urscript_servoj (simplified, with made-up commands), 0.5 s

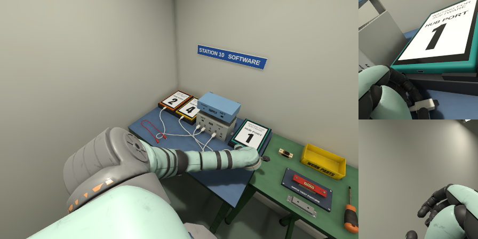R joints 14 49 -35 132 -6 -79 140, 474 -218 258, 77 34 -54, 61 -63 48, 14, tips 14 21 91, 14 58 91, 5 36 63. L joints 29 20 -32 73 140 95 -103, 542 254 5, 25 -5 -97, -43 -90 -6, 4, tips 15 -25 91, 16 -48 92, 6 -36 62. Torso joints 335. Base. Head 55 42. Camera 62 69 671, 40 62 -68, 82 -57 -4
right: servoj([0.2438, 0.8619, -0.6156, 2.2994, -0.1007, -1.3764, 2.4373])
right: rq_move(212)
right: set_thumb([0.014, 0.021, 0.091])
right: set_index([0.014, 0.058, 0.091])
right: set_middle([0.005, 0.036, 0.063])
left: servoj([0.5141, 0.3464, -0.5557, 1.2745, 2.4408, 1.6533, -1.8057])
left: rq_move(242)
left: set_thumb([0.015, -0.025, 0.091])
left: set_index([0.016, -0.048, 0.092])
left: set_middle([0.006, -0.036, 0.062])
set_torso([0.335])
set_base([0.000, 0.000, 0.0000])
set_head([0.9669, 0.7251])

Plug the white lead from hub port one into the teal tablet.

right: set_thumb([0.014, 0.021, 0.090])
right: set_middle([0.005, 0.037, 0.062])
left: servoj([0.5220, 0.3477, -0.5560, 1.2820, 2.4393, 1.6705, -1.8175])
left: rq_move(255)
left: set_thumb([0.018, -0.050, 0.074])
left: set_index([0.020, -0.026, 0.074])
left: set_middle([0.006, -0.036, 0.058])
set_base([0.000, 0.000, -0.0001])
set_head([0.9659, 0.7252])
